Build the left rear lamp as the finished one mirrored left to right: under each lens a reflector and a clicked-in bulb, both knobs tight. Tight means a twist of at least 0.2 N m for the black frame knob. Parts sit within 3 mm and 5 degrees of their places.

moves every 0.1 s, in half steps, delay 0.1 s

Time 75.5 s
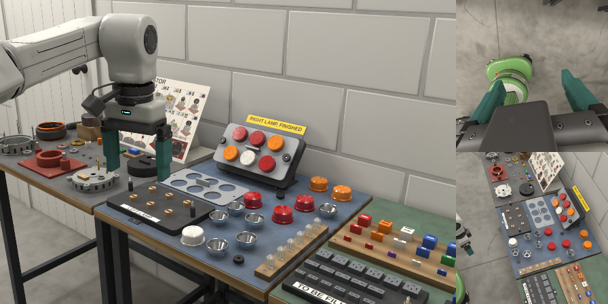C520 R462578435500600500592500461094e414532365

hold
R500496500
R500486500e500488500
R500474500e500474500
R500464500e500462500
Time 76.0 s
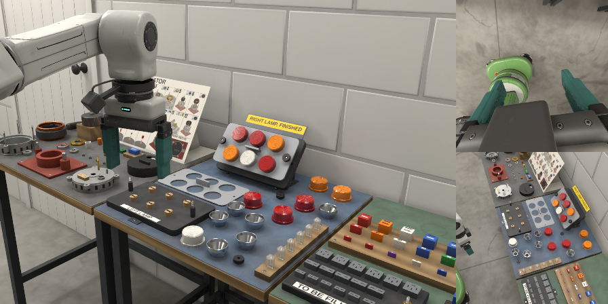C520 R462575435500600500592500461094e414529365

R500456500e500456500
R500444500e499452502
R500452500e499456502
R498460499e500462500
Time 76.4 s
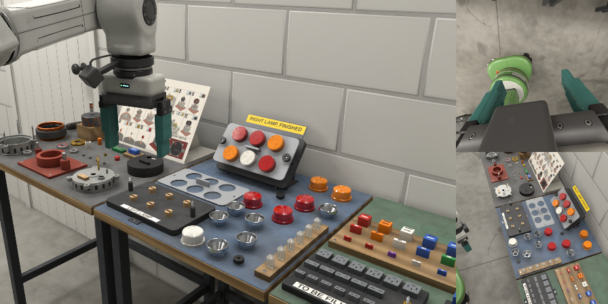C520 R462564435500600500592500461094e414520365

R498460499e501462498
R500458500e500458500
R500462500e500460500
R500462500e500460500
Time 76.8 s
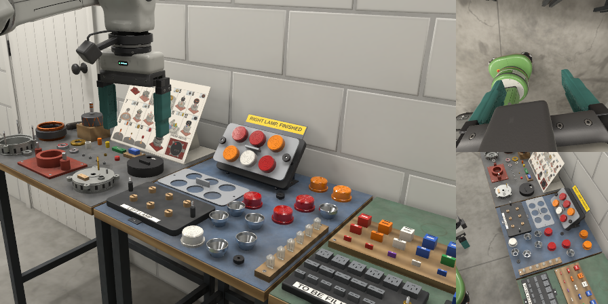C520 R462556435500600500592500461094e414511365

R500458500e500460500
R500458500e500460500
R500460500e500460500
R500460500e500460500
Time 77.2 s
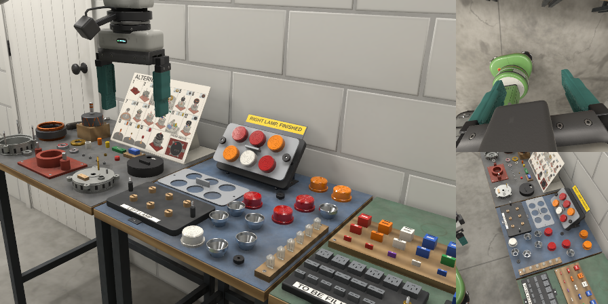C520 R462547435500600500592500461094e414502365

R500460500e500460500
R500462500e500460500
R500462500e500462500
R500468500e501466498
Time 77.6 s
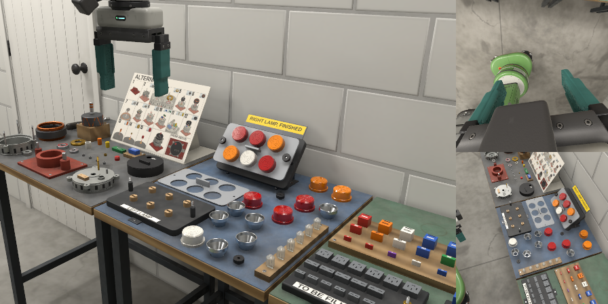C520 R462539435500600500592500461094e414494365

R500478500e501472498
hold
hold
hold
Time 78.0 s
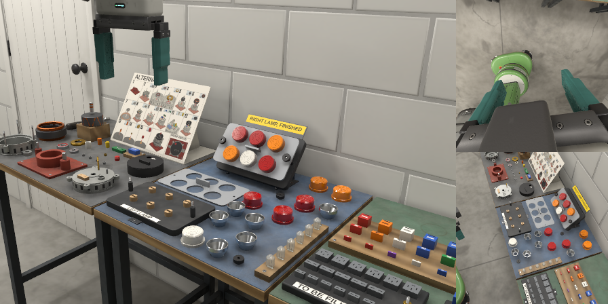C520 R462536435500600500592500461094e414490365

R500496500
hold
hold
hold
R501496506501498498500
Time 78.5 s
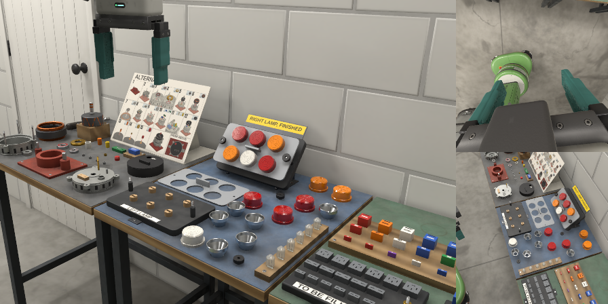C520 R462536435500600500592500461094e414490365

R503494509502496497500
R504492515503494495500e513512502
R507492519505492496500e519520501
R509490526506490494500e522520503
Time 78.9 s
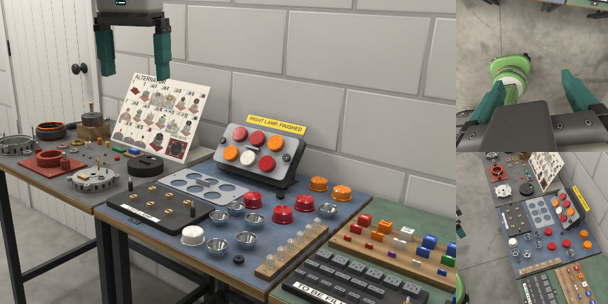C520 R463535438503600503594498465094e417492365

R511486531508488491500e523522506
R511482534509486489500e528526509
R511480538509484489500e531530508
R511476541511482488500e535534512
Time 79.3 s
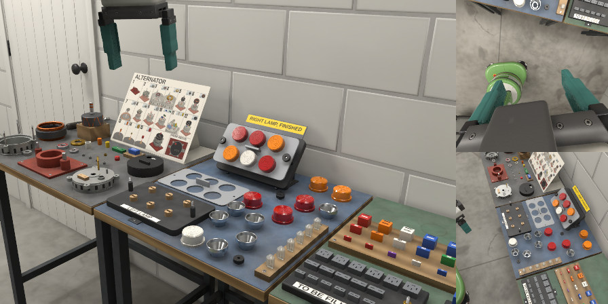C520 R465531445509599509597493475094e423498367

R511474545513482487500e537540513
R511472548516482487500e539542517
R509470552517480485500e542544521
R508466553518480483500e547552527
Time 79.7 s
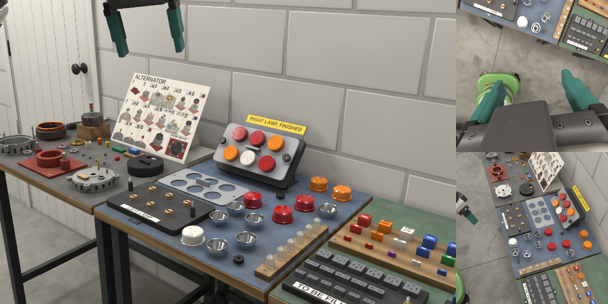C520 R468525456517596522598485488094e431506370

R508464553521480483500e548556532
R508462553523480484500e547560534
R504460551524480485500e545560537
R503460550526480483500e545564544
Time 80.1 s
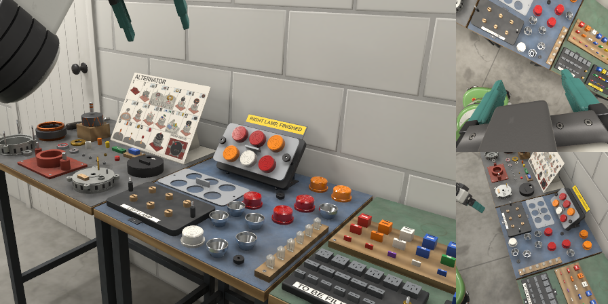C520 R469517467524588540597475499094e441519378

R503460545527482484500e545570552
R503460543529484486500e543574558
R505460539532484488500e538576562
R507462533532486488500e536578572
